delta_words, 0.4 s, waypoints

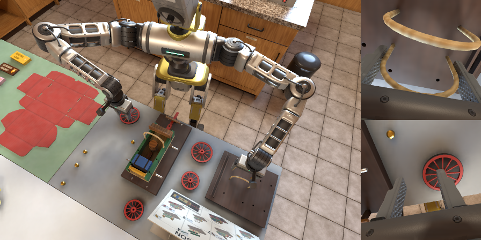R -247 819 467, 0 100 0, -89 0 45, 46. L 316 917 227, 0 100 0, -90 0 44, 95. Base. Camera 953, 2 88 48, 100 -2 0

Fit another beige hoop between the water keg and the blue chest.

L left 34 up 81 away 3 close 10 B500500500
